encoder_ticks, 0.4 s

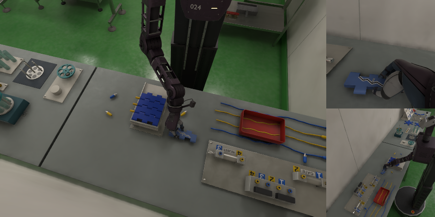R joints 1 12 -36 91 -19 -46 86, 440 -23 18, 23 44 -87, 89 -46 0, 11, tips 13 22 105, 13 55 106, 6 36 54, -8 34 49, -18 33 44. Torso joints 865. Base. Camera 706 -48 808, -43 -8 -90, -15 99 -2
2055,2182,1641,3081,1828,1520,3028,11,13,22,105,13,55,106,6,36,54,-8,34,49,-18,33,44,865,0,0,2048

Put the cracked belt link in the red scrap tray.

2061,2211,1641,3244,1886,1375,2977,0,15,40,99,16,37,99,6,38,52,-8,34,48,-18,35,43,865,0,0,2048
